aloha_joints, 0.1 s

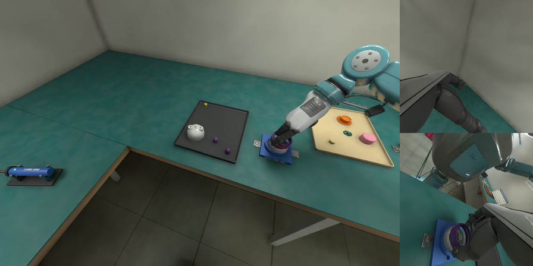R joints 94 48 -74 88 120 -85 -92, 528 -195 56, 15 14 -98, -61 79 2, 34, tips 15 12 124, 16 77 125, 6 45 63. L joints 153 42 -84 117 74 -98 144, 531 153 432, 69 -45 -56, -57 -82 -4, 96, tips 15 12 123, 21 -106 124, 4 -106 125. Torso joints 158. Base. Camera 215 8 407, 66 7 -75, 10 -99 0
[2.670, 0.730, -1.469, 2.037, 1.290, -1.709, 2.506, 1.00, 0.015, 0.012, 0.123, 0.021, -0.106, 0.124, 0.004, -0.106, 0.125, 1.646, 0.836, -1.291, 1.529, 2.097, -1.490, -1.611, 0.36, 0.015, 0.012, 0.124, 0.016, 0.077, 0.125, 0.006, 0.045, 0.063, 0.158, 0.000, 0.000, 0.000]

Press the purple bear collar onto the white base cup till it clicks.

[2.670, 0.730, -1.469, 2.037, 1.290, -1.709, 2.506, 1.00, 0.015, 0.012, 0.123, 0.021, -0.106, 0.124, 0.004, -0.106, 0.125, 1.629, 0.828, -1.293, 1.516, 2.091, -1.494, -1.643, 0.20, 0.016, 0.021, 0.123, 0.016, 0.067, 0.123, 0.006, 0.045, 0.063, 0.158, 0.000, 0.000, 0.000]
